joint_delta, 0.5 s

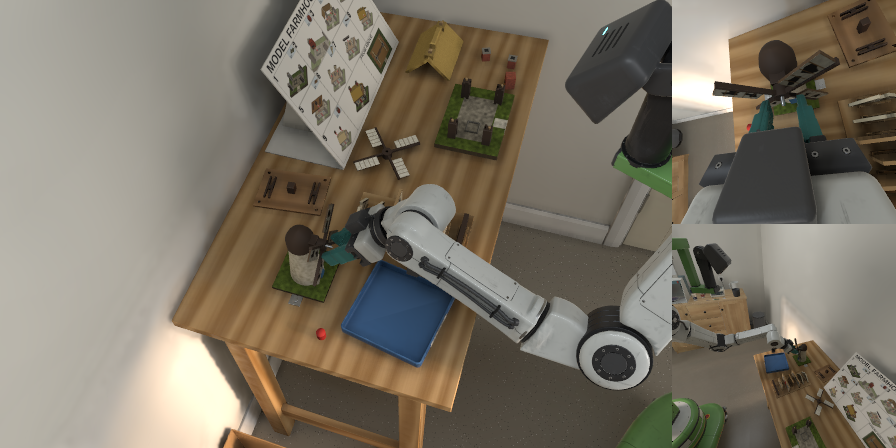R joints -92 38 77 98 -20 -61 -14, 834 317 947, 63 35 -69, 37 -92 -13, 36. Torso joints 557. Camera 346 726 1983, 42 -36 -83, -74 -67 -8

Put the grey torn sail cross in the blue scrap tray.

R517506489484498506499464
